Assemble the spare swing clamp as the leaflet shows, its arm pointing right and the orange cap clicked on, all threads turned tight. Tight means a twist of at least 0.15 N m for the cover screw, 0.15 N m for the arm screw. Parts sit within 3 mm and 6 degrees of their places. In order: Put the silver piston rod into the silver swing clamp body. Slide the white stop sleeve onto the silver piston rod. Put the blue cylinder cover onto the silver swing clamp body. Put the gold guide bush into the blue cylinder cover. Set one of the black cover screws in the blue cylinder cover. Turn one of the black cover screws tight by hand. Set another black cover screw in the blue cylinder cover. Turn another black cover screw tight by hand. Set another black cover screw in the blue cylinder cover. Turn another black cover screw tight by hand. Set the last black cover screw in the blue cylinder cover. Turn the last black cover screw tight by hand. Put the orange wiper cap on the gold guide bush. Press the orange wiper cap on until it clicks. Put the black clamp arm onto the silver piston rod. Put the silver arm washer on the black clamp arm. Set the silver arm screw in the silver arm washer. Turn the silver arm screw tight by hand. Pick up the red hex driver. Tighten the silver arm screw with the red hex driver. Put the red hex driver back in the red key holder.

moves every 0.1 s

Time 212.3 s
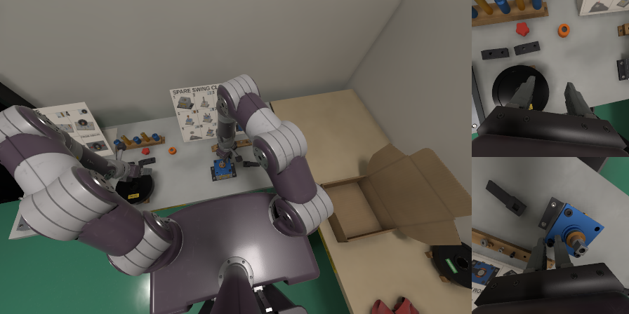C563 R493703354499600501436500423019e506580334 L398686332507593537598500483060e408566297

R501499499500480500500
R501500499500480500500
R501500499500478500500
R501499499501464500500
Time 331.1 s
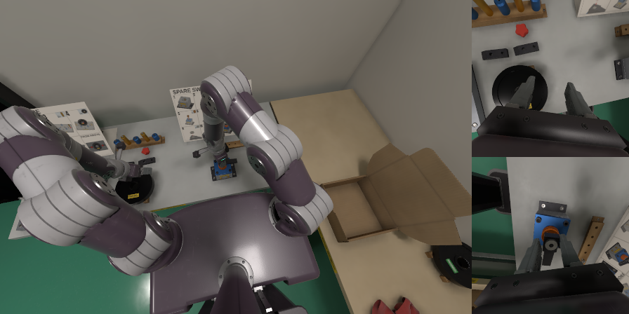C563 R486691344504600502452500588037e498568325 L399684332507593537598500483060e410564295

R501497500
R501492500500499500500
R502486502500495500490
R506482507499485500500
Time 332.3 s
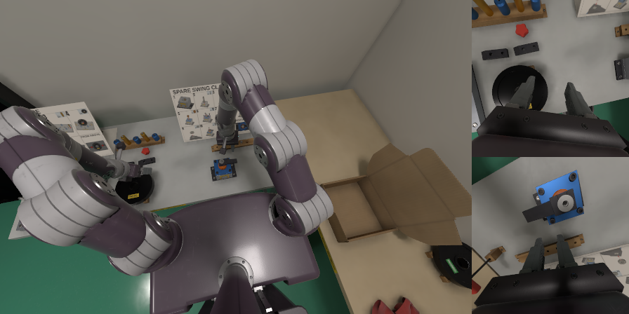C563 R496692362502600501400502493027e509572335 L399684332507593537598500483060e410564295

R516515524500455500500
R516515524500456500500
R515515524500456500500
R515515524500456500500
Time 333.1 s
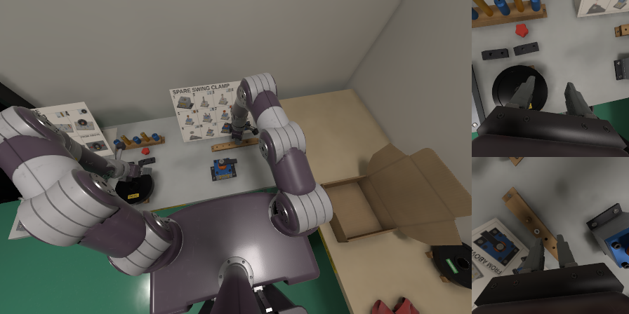C563 R509705383500600500479500402027e520589347 L399684331507593537598500483060e409564294

R511511517500468500500
R508507512501477500500
R505504507501486500500
hold
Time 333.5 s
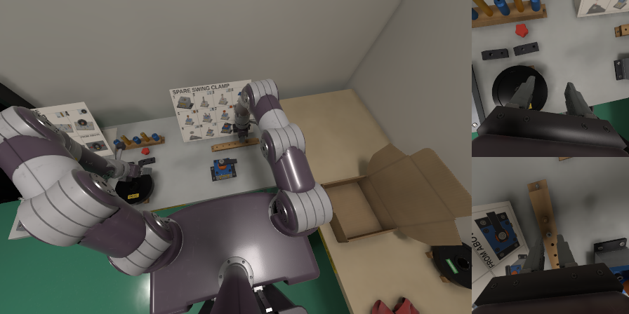C563 R512709388500600500514500401027e523595349 L399684331507593537598500483060e409564294

hold
R501499499501500500500
hold
hold
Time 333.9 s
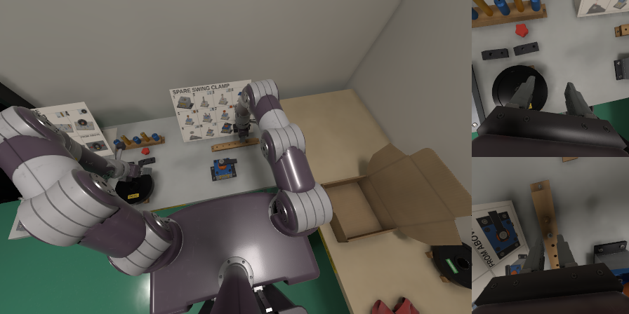C563 R513709389500600501515501401027e523595349 L399684331507593537598500483060e410564295

R501506499
R501514500500500501500
R501519500
R501518500
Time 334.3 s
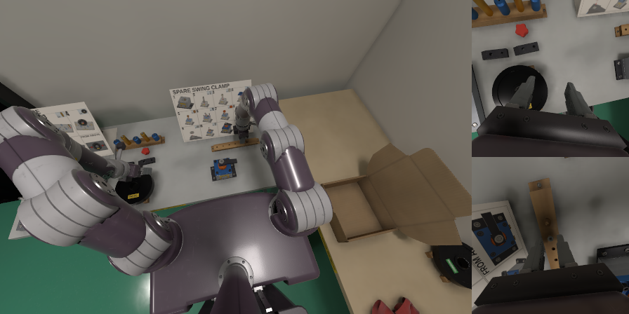C563 R513714389500600501516501401027e523600349 L399684331507593537598500483060e410564295

R501514499500500500500
R501508499
hold
hold
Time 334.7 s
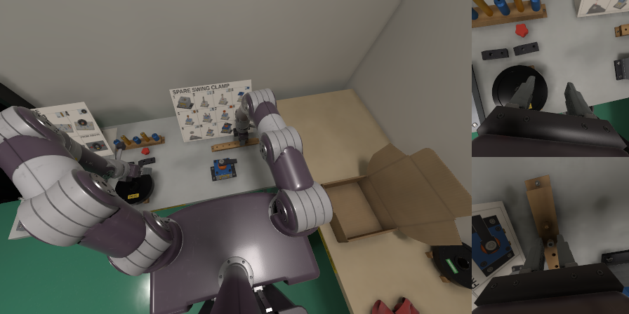C563 R513718389500600500516500401027e523604350 L399684331507593537598500483060e410564294

R501499499500500500473
hold
hold
hold
R500498499
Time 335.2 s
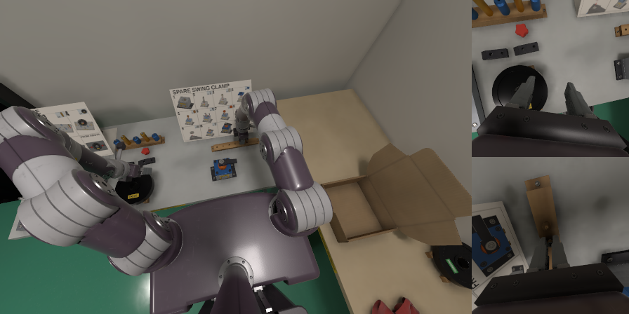C563 R513718389500600500516500401012e523604350 L399684331507593537598500483060e410564294

R500493499
R501487499
R501484499
R501484499
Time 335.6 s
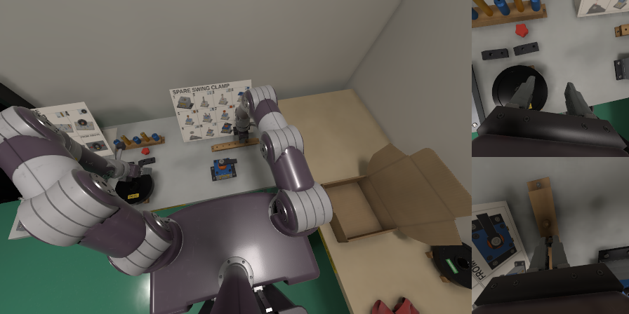C563 R513714389500600501516501401012e523600349 L399684331507593537598500483060e410564294

R501490499
hold
hold
hold
hold
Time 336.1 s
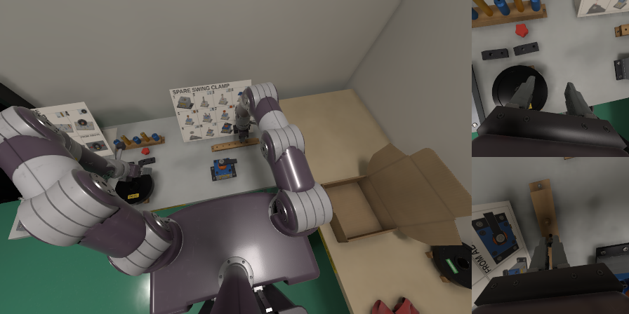C563 R513712389500600500516500401012e523598349 L399684331507593537598500483060e409564294

R500494498500498500500
R498487495500496500500
R494480488500488500500
R490476480500480500500
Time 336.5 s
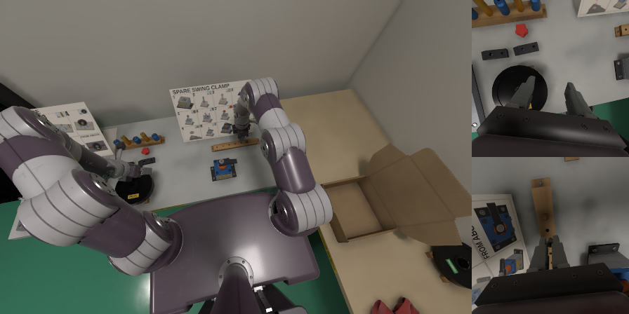C563 R511706386500600501527501404012e522592348 L399684331507593537598500483060e409564294

R485473471500471500500
R481471464500464500500
R479471461499460500500
R479472459499459500500
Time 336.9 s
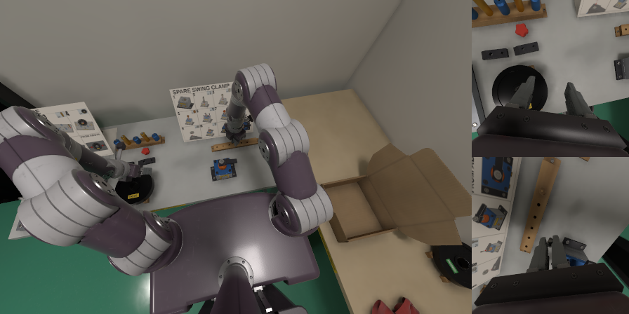C563 R502695372500600501572501430012e516578341 L399684331507593537598500483060e410564295

R478473458499458500500
R478474459499457500500
R479476459499457499500
R479479460499458500500
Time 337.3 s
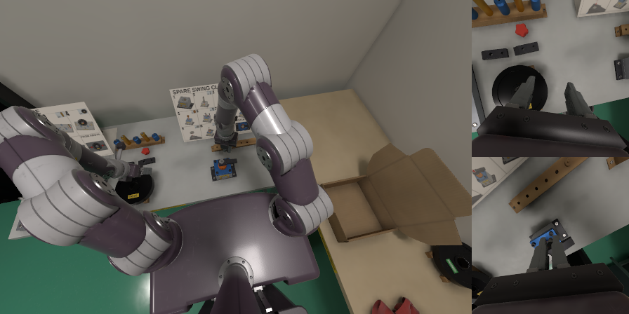C563 R493684355500600502599500484012e509565330 L399684332507593537598500483060e410564295

R482485464499464500500
R485491471499470500500
R491499482499480500500
R496506490499490500500
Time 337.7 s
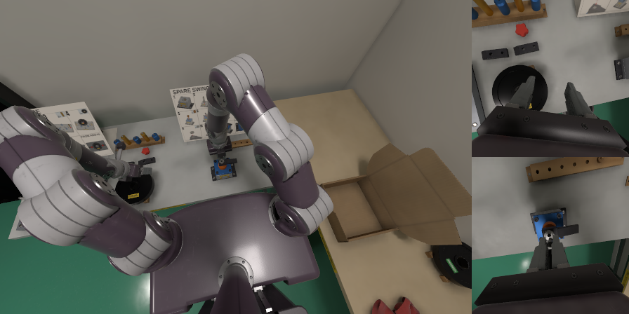C563 R487682345501600501598499521012e504560323 L399684332507593537598500483060e410564295

R499506496500496501500
hold
R501499499
hold
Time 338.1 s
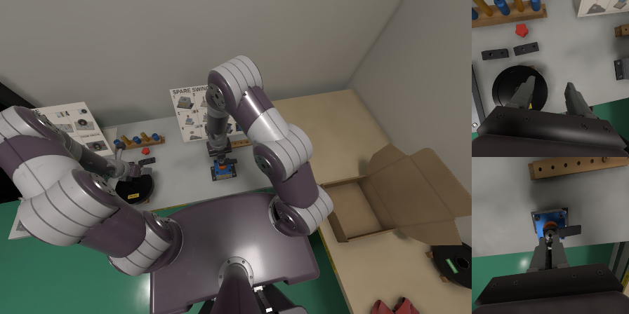C563 R486683345500600501597500523012e503561323 L399684332507593537598500483060e410564295

hold
R501502500
R501504500
R501505500
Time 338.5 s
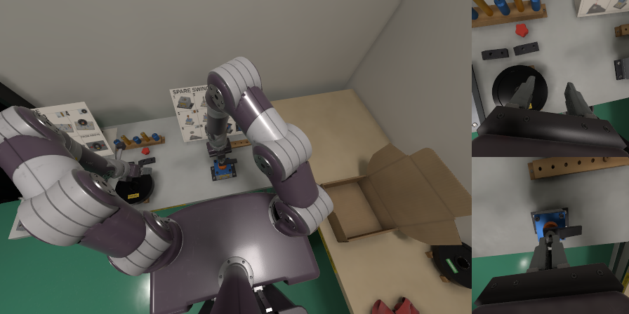C563 R486684345500600501597500523012e503562323 L399684332507593537598500483060e410564295

R501504500
R501505500
R502505499
R502505499
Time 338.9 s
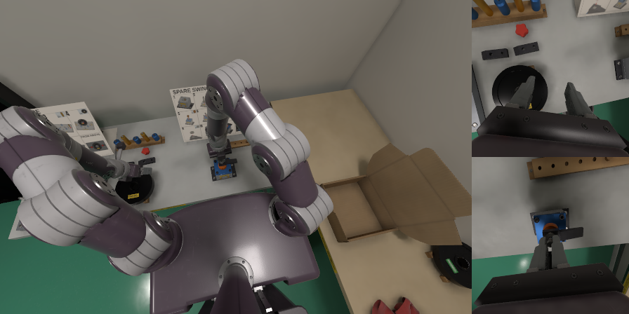C563 R486687345500600501597500523012e502564324 L399684332507593537598500483060e410564295

R501504499
R501504500
R501504500
R501504499
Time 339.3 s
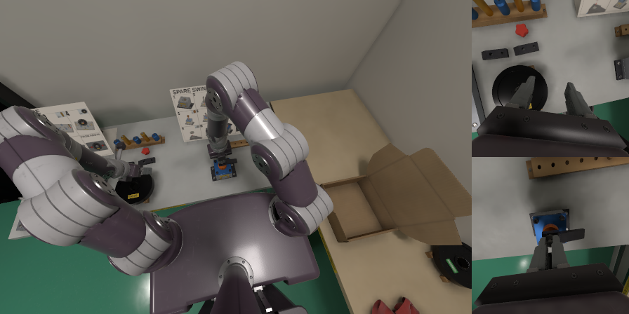C563 R486689345500600501597500523012e502566325 L399684332507593537598500483060e410564295

R501504499
R501499499
hold
hold
